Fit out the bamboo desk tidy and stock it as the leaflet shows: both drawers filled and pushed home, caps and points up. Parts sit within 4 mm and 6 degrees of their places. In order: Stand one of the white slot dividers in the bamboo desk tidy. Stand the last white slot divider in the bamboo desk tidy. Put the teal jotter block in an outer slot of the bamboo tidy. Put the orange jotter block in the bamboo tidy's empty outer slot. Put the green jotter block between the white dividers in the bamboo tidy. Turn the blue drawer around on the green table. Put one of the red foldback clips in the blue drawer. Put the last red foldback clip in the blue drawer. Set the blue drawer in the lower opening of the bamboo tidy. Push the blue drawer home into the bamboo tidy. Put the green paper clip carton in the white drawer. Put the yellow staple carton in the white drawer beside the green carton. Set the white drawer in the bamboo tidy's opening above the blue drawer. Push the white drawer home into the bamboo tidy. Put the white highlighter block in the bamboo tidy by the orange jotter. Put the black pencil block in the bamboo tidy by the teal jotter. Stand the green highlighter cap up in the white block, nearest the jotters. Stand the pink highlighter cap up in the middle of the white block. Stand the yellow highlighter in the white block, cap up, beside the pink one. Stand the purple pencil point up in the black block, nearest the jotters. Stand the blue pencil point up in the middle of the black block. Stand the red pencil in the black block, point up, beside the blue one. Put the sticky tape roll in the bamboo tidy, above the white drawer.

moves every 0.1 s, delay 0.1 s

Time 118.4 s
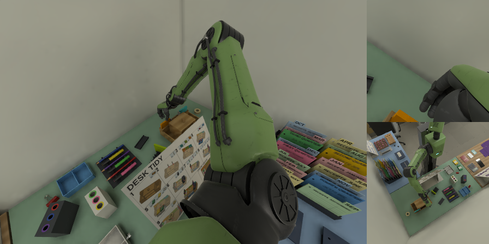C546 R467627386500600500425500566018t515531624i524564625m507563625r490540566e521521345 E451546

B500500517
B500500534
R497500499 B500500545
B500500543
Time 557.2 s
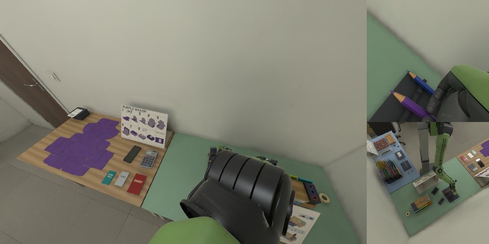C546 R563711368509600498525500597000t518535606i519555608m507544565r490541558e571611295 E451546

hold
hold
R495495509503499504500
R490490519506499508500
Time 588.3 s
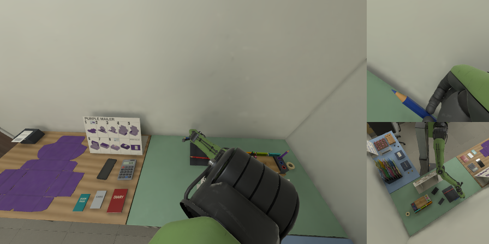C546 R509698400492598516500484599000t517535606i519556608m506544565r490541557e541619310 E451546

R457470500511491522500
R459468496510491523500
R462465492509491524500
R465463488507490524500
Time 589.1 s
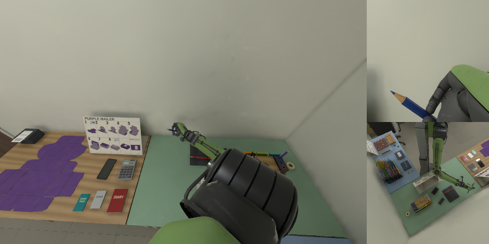C546 R474665393425562523493458590000t517535606i519555608m506544565r490542557e549620305 E451546

R498453481499484525500
R508452484496483524500
R519454490493482520500
R530458496490482516500
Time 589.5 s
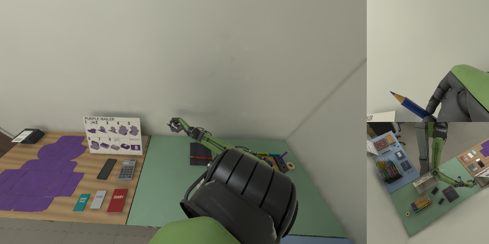C546 R474643385405531501487457590000t517535606i519555608m506544565r490542557e558614307 E451546

R540467502486484511500
R547477505482487507500
R551489507480491502500
R552497507480495498500
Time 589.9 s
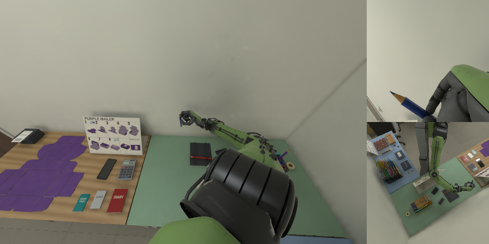C546 R492630385404514475472476593000t517535606i519555608m506544565r490542557e567601314 E451546

R541501504485498497500
R527502502490499498500
R512502501495500499500
hold
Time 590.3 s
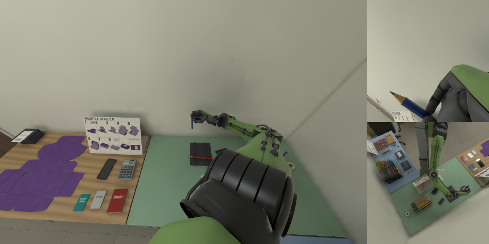C546 R508630387406512469469497595000t517535606i519555608m506544565r490542557e572592317 E451546

hold
hold
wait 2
B500500498
B500500491
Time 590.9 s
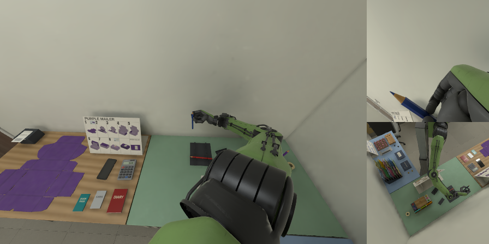C546 R508630387406512470469497595000t517535606i519555608m506544565r490542557e573592317 E451546

B500500480
R502500500 B500500468
B500500458
B500500449
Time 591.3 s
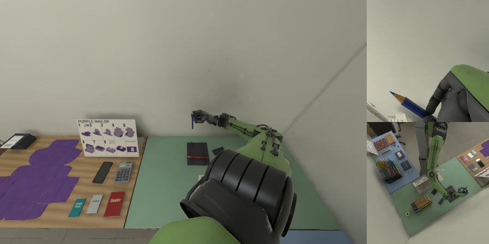C546 R509630387406512470469497595000t517535606i519555608m506544565r490542557e573592317 E451546

B500500442
B500500435
R501500500 B500500430
B500500426
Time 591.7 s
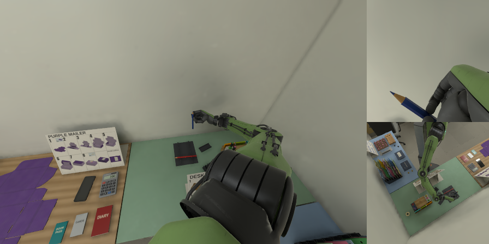C546 R509630387406512470469497595000t517535606i519555608m506544565r490542557e573592317 E451546

B500500423
B500500421
B500500421
B500500423
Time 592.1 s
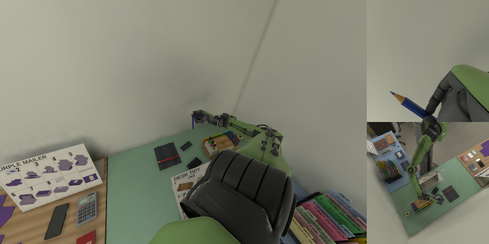C546 R509630387406512470469497595000t517535606i519555608m506544565r490542557e573592317 E451546

B500500427
B500500431
B500500438
B500500445
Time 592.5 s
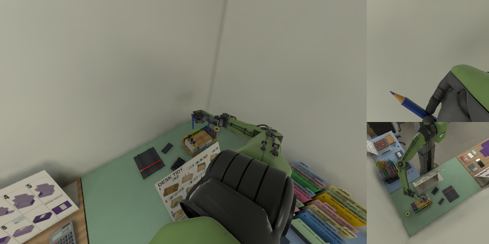C546 R509630387405512470469497595000t517535606i519555608m506544565r490542557e575592315 E451546

B500500453
R498500499t501503499i501495496 B500500462
B500500472
R498499500 B500500483
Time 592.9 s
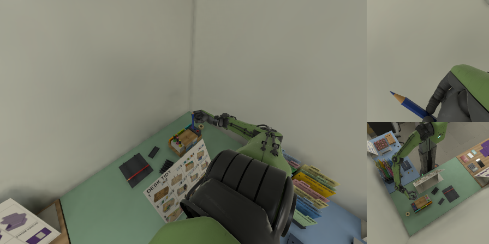C546 R509630387406512470469497595000t517535606i519555608m506544565r490542557e573592317 E451546

R498499500
hold
hold
hold
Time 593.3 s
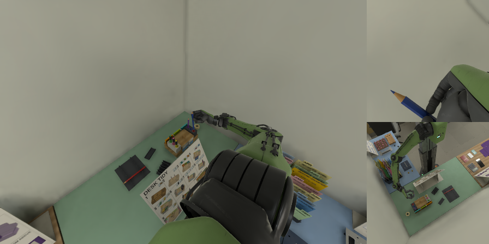C546 R509630387406512469469497595000t518535606i519555607m506544565r490542557e573592317 E451546

hold
R500503509500505500500
R500508521500511500500
R502513533500517499500
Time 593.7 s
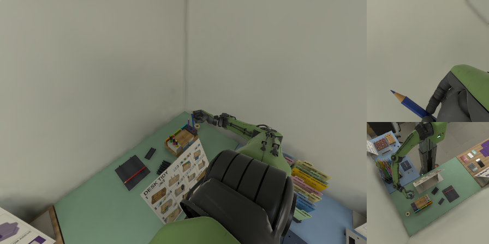C546 R508631389405512472472497596000t518535606i519555607m506544565r490542557e572592317 E451546

R503517541499522499500
R503520544498525499500
R503523542496525499500
R502519533496520499500
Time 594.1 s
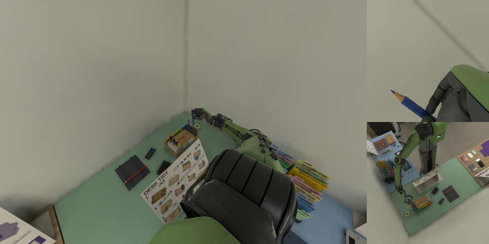C546 R510638406401513501501498600000t518535606i519555607m506544565r490542557e565600318 E451546

R501514521496513500500
R500508511498507500500
hold
hold
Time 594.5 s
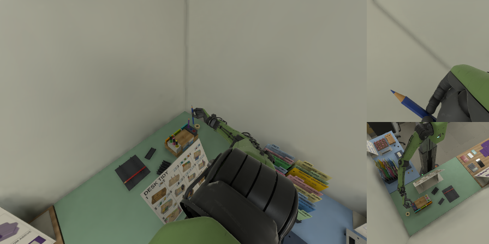C546 R511644416403514521522503597000t518535606i519555607m506544565r490542557e558604319 E451546

hold
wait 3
R501499500
hold
hold
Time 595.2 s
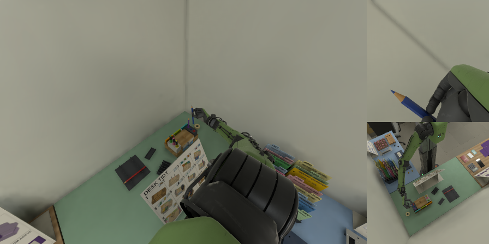C546 R511644417403514522523503597000t518535606i519555607m506544565r490542557e557604319 E451546

hold
R500502500
R500509500e500509500
R500517500e501518500
R500523501t499503499i501496498e500523500
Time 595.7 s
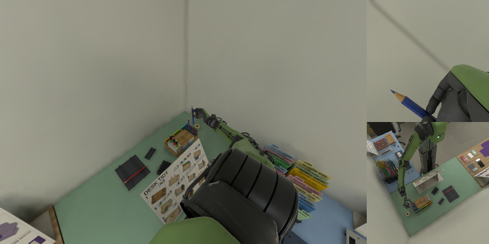C546 R511644417403514522523503597000t518535606i519555607m506544565r490542557e557604319 E451546

R500525501e498523500
R499524500e498523500
R499520500e501521500
R500512500e502514500
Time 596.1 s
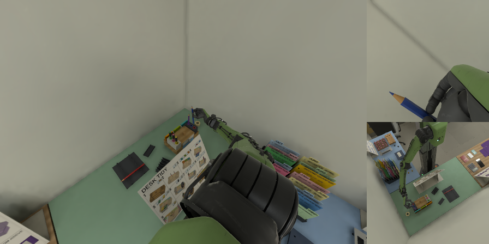C546 R511645417403514522523503597000t518535606i519555608m506544565r490542557e557605319 E451546

hold
hold
hold
hold
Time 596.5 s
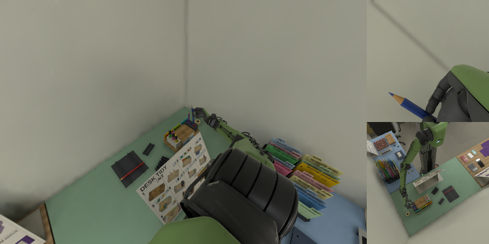C546 R511643417403514522522503597000t517535606i519555608m506544565r490542557e557604319 E451546

hold
R499500501501500504500
R499500501502500508500
R498500500502500509500
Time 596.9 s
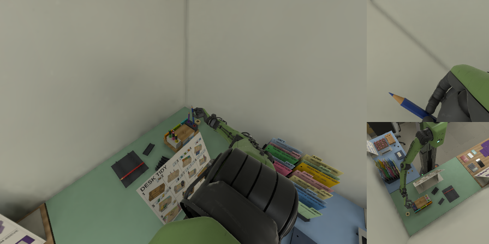C546 R511644417403513522522503597000t517535606i519555608m506544565r490542557e556605319 E451546

R497500499502500508500
R498500499501500505500
hold
hold
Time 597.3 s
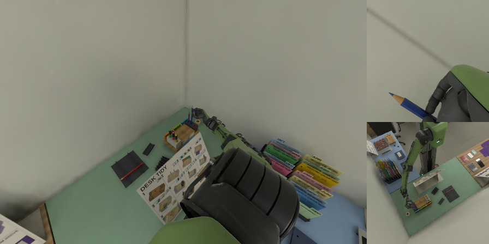C546 R510643417402500522522503597000t517535606i519555608m506544565r490542557e550607321 E451546

hold
R499503500
R499507500
R500507500
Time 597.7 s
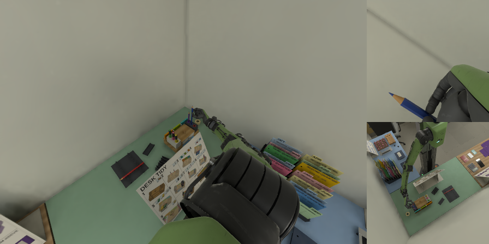C546 R510643417402500522522503597000t517535606i519555608m506544565r490542557e549607321 E451546

hold
hold
hold
R500501499
R500504500e499505500
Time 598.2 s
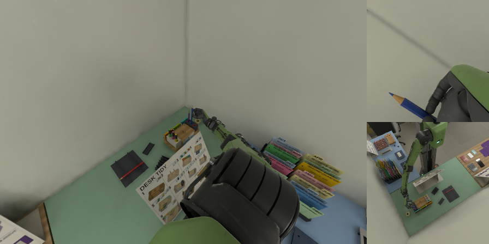C546 R510644417403500522522503597000t517535606i519555608m506544565r490542557e549607321 E451546

R500508500e499509501
R500507501e500508501
hold
hold
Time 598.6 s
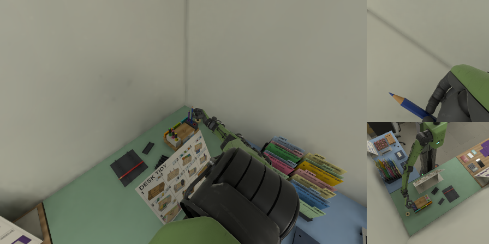C546 R510643417402500522522503597000t517535606i519555608m506544565r490542557e549607321 E451546

hold
hold
hold
R499502499
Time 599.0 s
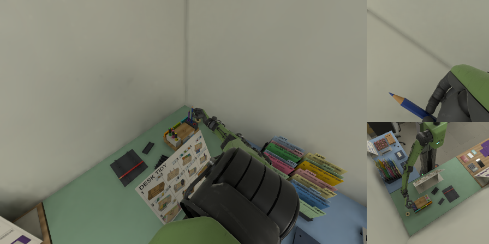C546 R510643417402500522522503597000t517535606i519555608m506544565r490542557e549607321 E451546

R499507499e499507500
R500515500e499515501
R500522501t500504498e498521501
R500524501e497523501
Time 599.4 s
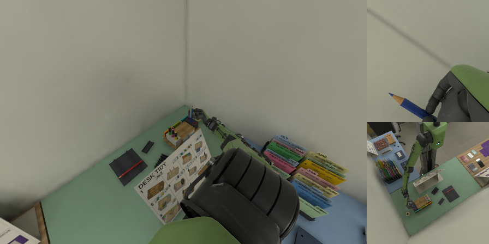C546 R510644417403500522522503597000t517535606i519555608m506544565r490542557e549606321 E451546

R500522501e499522501
R500516500e501518501
R500507500e501509500
hold
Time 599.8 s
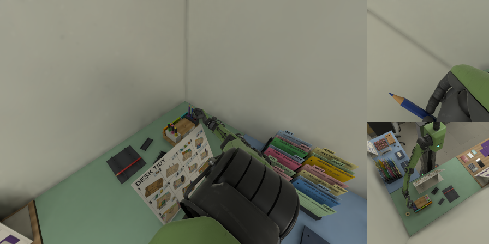C546 R510643417402500522522503597000t517535606i519555608m506544565r490542557e549607321 E451546

R500500499500500500500
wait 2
Rt500503499i500497498
Rt500501499i500499499
Rt500499500i500501500
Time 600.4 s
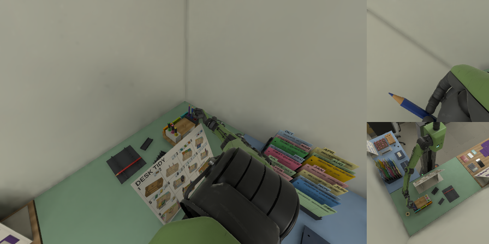C546 R510643417402500522522503597000t517535606i519555608m506544565r490542557e549607321 E451546

Rt500498500i500502500
Rt500496500i500503500
Rt500495501i500505500
Rt500497500i499506500m500499505r500499504
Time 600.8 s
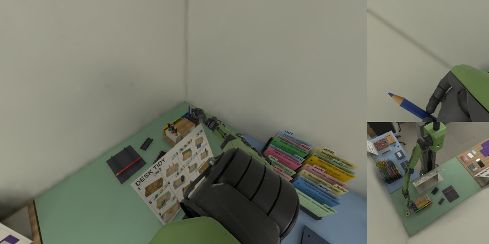C546 R510643417402500522522503597002t517533606i519557608m506544565r490542557e549607321 E451546

Ri499505500m500500506r500499505
Rm500500506r500499506
Rm500500505r500499505
hold
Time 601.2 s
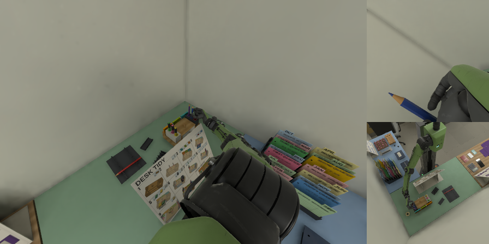C546 R510643417402500522522503597008t517530606i518563608m506544570r490541561e549607321 E451546

hold
R500499500m500500501r500500501
R500495500e499495500
R500487500e499487500
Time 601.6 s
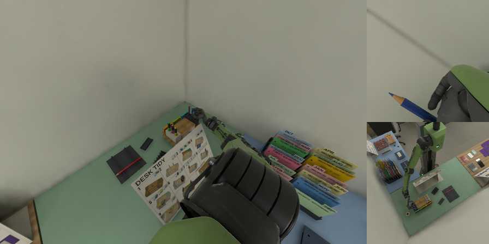C546 R510643417402500522522503597008t517530606i518564608m506543574r490540566e549607321 E451546

R500480499e500481500
R499475499e502478500
R499473499e503476500
R500474499e502477500
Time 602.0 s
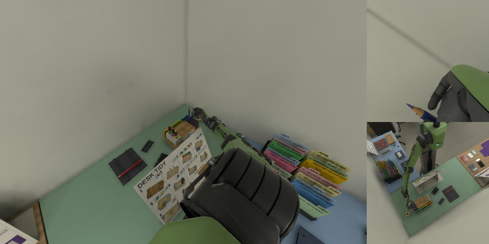C546 R510642417402500522522503598008t517530606i518564608m506543574r490540566e550608321 E451546

R500476499e501478500
R500477499e500478500
R500477499e500478500
R500477499e500478500
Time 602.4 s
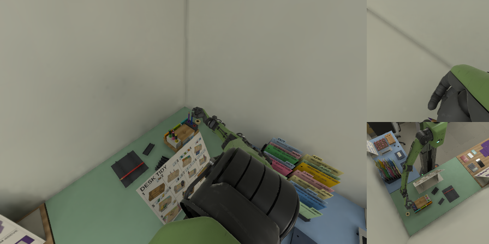C546 R510642417402500521521503598008t517530606i518564608m506543574r490540566e550608321 E451546

R500477499e500478500
R500480499e498480500
R499486499e495484500
R499494499e496492500
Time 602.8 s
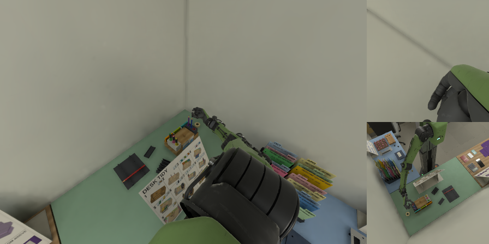C546 R510642417402500522522503598008t517530606i518564608m506543574r490540566e550607321 E451546

hold
hold
hold
hold
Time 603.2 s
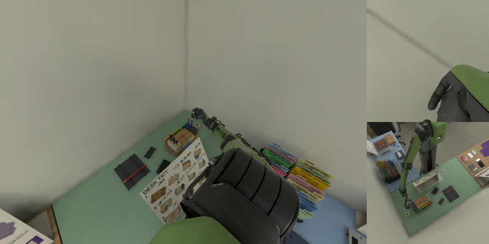C546 R510644417403500522522503597008t517530606i518564608m506543574r490540566e549607321 E451546

R500494491502495501500t500499500i500501500
R500487481504489502500
R499482470504483502500
R499478461504479503500
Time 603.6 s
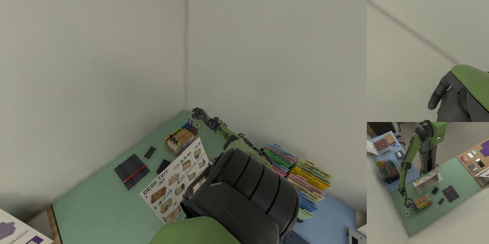C546 R510641413401498515515500599009t517530606i518564608m506543574r490540566e552606320 E451546

R499478456503477504500
R498480456502477503500
R499485464501482502500
R500491476501488502500
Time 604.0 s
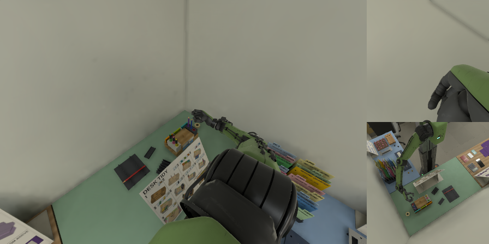C546 R509631392402494479479496598010t517529606i518565608m506543574r490540566e563602317 E451546

R500495487500494501500
hold
hold
hold
B500500502
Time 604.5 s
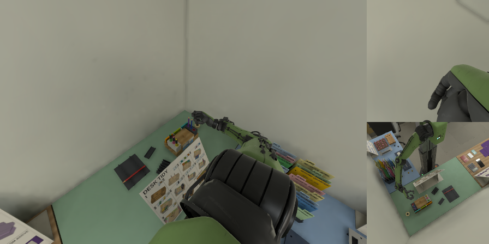C546 R509630387404492471472496596010t517529606i518565608m506543574r490540566e566600316 E451546

B500500508
B500500518
B500500528
R498499500500500500500 B500500537
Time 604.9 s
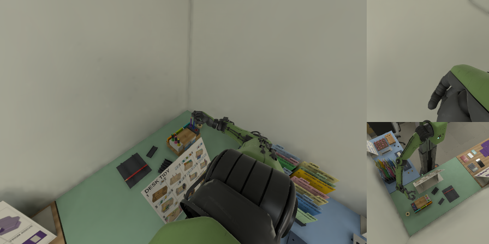C546 R509630387404492471472496596010t517529606i518565608m506543574r490540566e567600315 E451546

B500500545
R498499500 B500500552
B500500559
R499500499 B500500565
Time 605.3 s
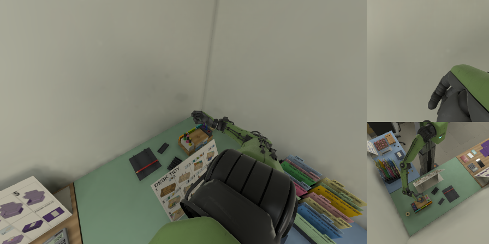C546 R509629387405492471472496596010t517529606i518565608m506543574r490540566e568600315 E451546

R499500499 B500500570
B500500574
B500500578
B500500580
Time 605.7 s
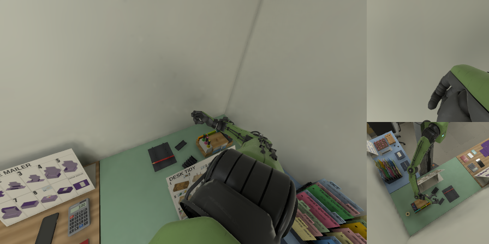C546 R509630387405492471471496596010t517529606i518565608m506543574r490540566e569600314 E451546

B500500581
B500500580
B500500579
B500500577
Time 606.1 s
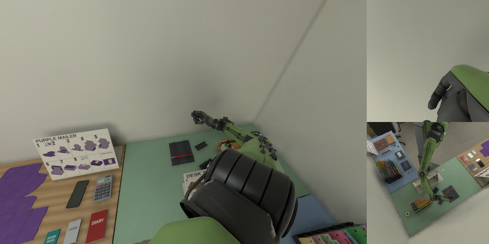C546 R509630387405492471471496596010t517529606i518565608m506543574r490540566e567600316 E451546

B500500573
B500500568
B500500563
B500500556
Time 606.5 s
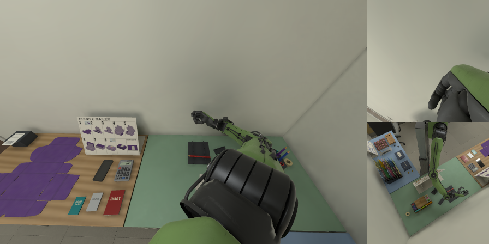C546 R509630387405492471471496596010t517529606i518565608m506543574r490540566e569600314 E451546

B500500549
B500500541
B500500533
R501500500 B500500523
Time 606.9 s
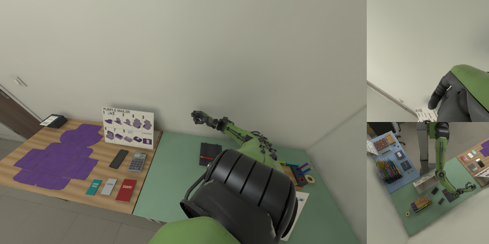C546 R509630387405492471471496596010t517529606i518565608m506543574r490540566e568600315 E451546

B500500514
R502500500
hold
hold
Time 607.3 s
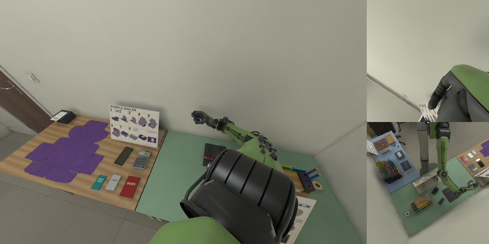C546 R509630387404492471472496596010t517529606i518565608m506543574r490540566e567600316 E451546

hold
hold
R498512503500504494500
R496525506500509488500
R497540507500514481500
